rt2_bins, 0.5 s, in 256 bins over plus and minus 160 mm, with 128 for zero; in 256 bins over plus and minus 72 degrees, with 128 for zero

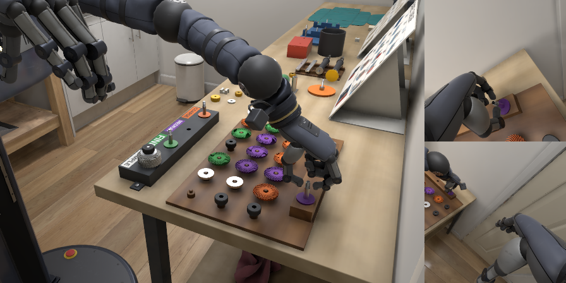R 440 -278 331, 0 0 -100, 100 0 0, 96, tips 15 -12 123, 21 106 124, 4 106 125, -13 107 122, -28 104 102. L 725 -33 57, 0 0 -100, -100 5 0, 6, tips 18 -31 107, 18 -62 108, 7 -43 74, -10 -40 66, -21 -39 60. Base. Camera 703 -587 472, -24 83 -51, 96 27 -1

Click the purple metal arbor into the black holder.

0 128 128 128 128 128 128 0 128 128 128 128 128 128 128 128 128 128 128 128 128 128 128 128 128 120 128 128 128 255 128 125 128 129 134 128 128 128 128 128 128 128 128 128 128 128 128 128
